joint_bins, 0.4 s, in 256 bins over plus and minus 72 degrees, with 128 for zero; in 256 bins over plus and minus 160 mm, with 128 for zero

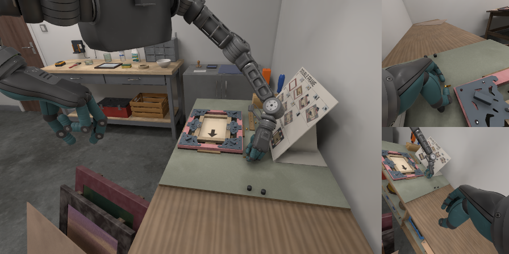R joints 61 105 -71 121 120 -51 -50, 381 -400 1193, 0 0 -100, 58 82 0, 25, tips 15 27 125, 24 67 126, 6 67 125, -10 40 66. L joints 40 32 -72 63 106 -47 -49, 478 116 857, -35 -20 -91, -51 86 0, 9, tips 17 -30 106, 18 -65 107, 6 -43 74, -10 -40 66. Torso joints 548. Base. Camera 749 -490 1392, -59 62 -52, 74 67 -5

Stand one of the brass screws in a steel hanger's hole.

128 128 128 128 128 128 128 67 128 128 128 128 128 128 128 128 128 128 128 128 127 127 129 125 128 128 126 25 128 128 128 128 128 128 128 128 128 128 128 128 128 128 128 128
